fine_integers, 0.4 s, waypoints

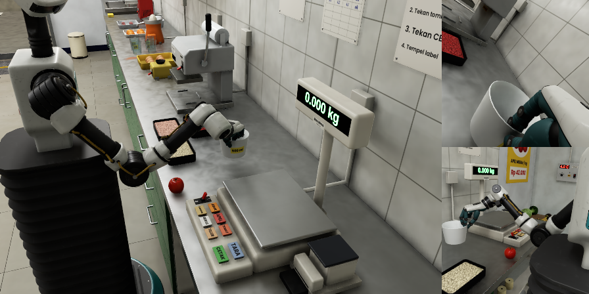R 587 -108 136, 22 26 -94, 60 72 35, 0, tips 15 37 125, 24 51 126, 7 54 126, -10 41 59, -22 41 53. Camera 154 -1272 819, 28 82 -49, 95 -32 0
58673,-10822,13619,10142,27994,4990,3,1506,3709,12451,2372,5068,12586,674,5355,12561,-1021,4114,5873,-2151,4069,5304

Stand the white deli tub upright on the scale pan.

58332,-14948,20619,11938,27077,4818,0,1609,4335,12284,2281,4674,12454,607,5098,12405,-953,4121,5908,-2074,4050,5318
